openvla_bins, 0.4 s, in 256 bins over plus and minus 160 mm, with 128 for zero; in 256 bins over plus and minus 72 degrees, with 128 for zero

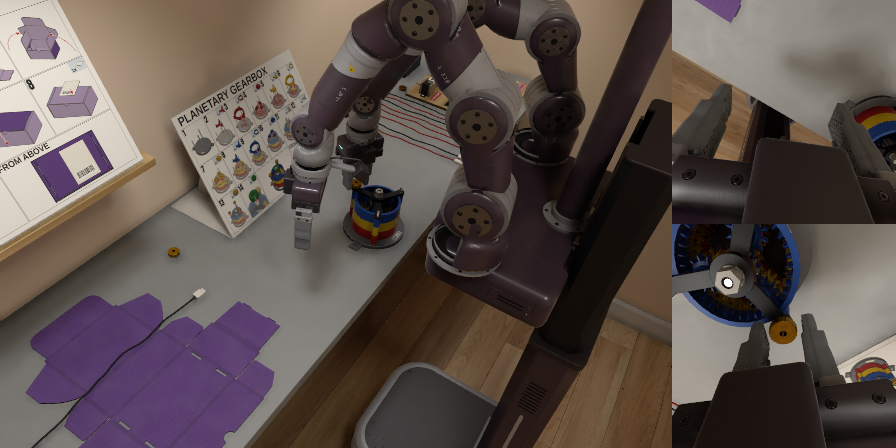R 46 -101 1356, -7 73 68, -88 27 -38, 33. L -53 0 1109, -8 73 67, 15 -66 74, 94. Base. Camera 948, 7 -74 -67

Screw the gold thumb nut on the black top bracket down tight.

128 128 128 130 113 113 39 128 128 128 128 128 128 255 128 128 128
